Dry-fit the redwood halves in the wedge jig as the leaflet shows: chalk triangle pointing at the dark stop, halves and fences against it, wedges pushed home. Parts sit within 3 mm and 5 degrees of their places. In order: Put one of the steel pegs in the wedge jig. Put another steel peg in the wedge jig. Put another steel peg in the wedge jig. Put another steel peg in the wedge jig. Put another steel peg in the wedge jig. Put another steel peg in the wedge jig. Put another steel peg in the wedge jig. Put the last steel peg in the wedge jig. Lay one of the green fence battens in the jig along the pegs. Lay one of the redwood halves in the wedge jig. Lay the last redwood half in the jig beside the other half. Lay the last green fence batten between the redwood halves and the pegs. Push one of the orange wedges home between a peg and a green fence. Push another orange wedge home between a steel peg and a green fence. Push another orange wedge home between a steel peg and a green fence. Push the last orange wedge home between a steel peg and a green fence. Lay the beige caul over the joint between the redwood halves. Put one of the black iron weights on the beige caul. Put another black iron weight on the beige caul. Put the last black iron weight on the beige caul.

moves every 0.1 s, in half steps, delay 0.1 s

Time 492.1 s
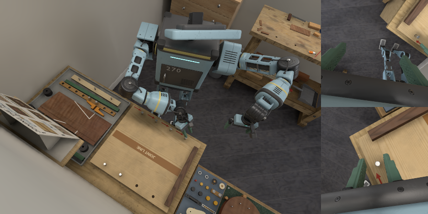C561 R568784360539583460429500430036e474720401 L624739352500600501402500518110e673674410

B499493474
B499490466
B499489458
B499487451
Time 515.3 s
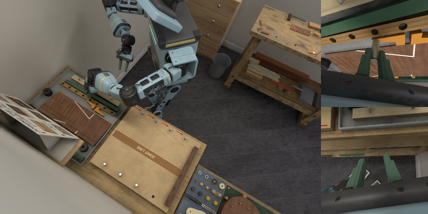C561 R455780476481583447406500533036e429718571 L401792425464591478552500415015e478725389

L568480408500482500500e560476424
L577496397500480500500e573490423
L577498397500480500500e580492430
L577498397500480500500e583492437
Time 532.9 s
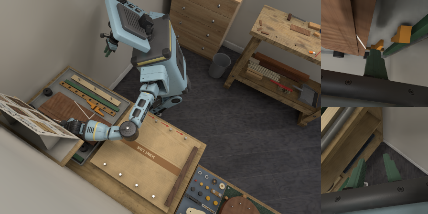C561 R418784515450585481465500594036e441737602 L369798375434568533451494413000e483750348

L598492470
L601492439504500498500
L599494426
L598496425
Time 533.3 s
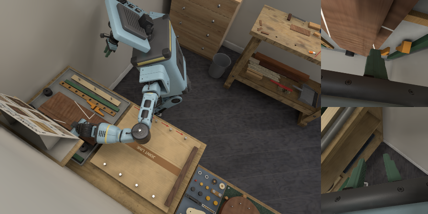C561 R418784515450585481465500594036e441737602 L390796367436568536451501413000e503743344

L598496425e587472501
L598494428500502500500e584484506
L598494428
L599498426
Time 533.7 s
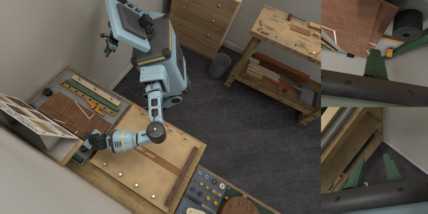C561 R418784515450585481465500594036e442737602 L412795351436567537450500413000e522738345

L598500425
L597498426
L598498428
L598502428e547510516
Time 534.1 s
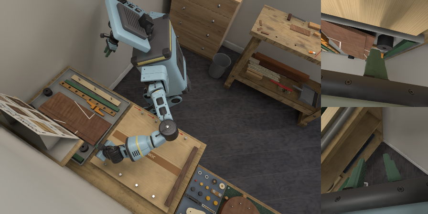C561 R418784515450585481465500594036e441737602 L436794333436567537450501413000e536736349

L597502426
L597502426
L597504426
L597504429
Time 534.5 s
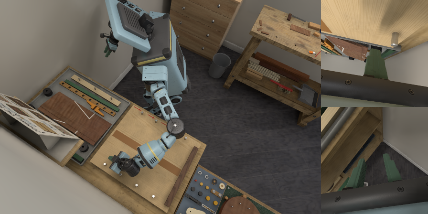C561 R418785515450585481465500594036e442737602 L455794318436567537450501413000e543739351

L596504428
L592504430
L577502442
L557502458
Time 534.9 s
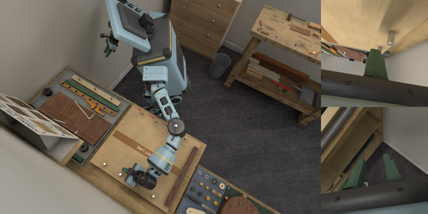C561 R418784515450585481465500594036e442737602 L476794303436567537450501413000e542741351

L531502477
hold
hold
hold
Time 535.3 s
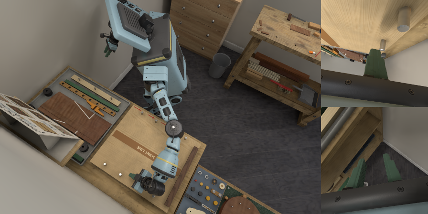C561 R418784515450585481465500594036e442737602 L482795299436567537450501413000e540741350

L477500518497500501500e516498508
L450498542496500502500e531496515
L430496562493500503500
L418496573493500503500
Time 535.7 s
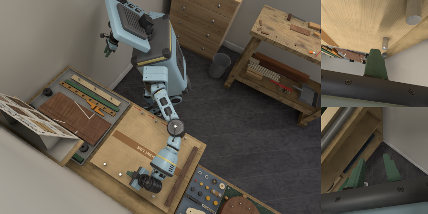C561 R418784515450585481465500594036e441737602 L475794305436568536450498413000e545740353

L412498579492500505500
L410496578492500505500
L409496575492500505500
L408498574494500506500
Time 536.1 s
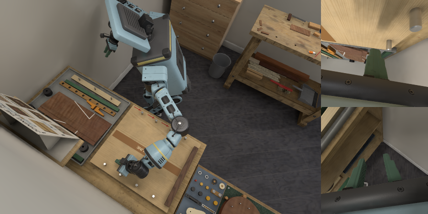C561 R418784515450585481465500594036e441737602 L455794322434568532450492414000e547737354

L405500570494500506500e471496486
L401498565491500506500e460498481
L399500561491500506500e444496476
L397500558492500505500e435496475
